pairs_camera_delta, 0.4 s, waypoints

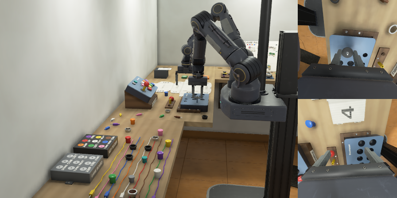R 246 -102 2225, 1 96 27, 98 4 -19, 110. L 294 -17 2039, 1 96 28, -98 -4 20, 37. Base. Camera 640, -2 -96 -28

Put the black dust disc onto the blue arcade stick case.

R: position x=+0 y=+0 z=+0 | L: position x=+0 y=+15 z=+4 grip=-4 | base forward=+0 left=+0 turn_left=+0.0
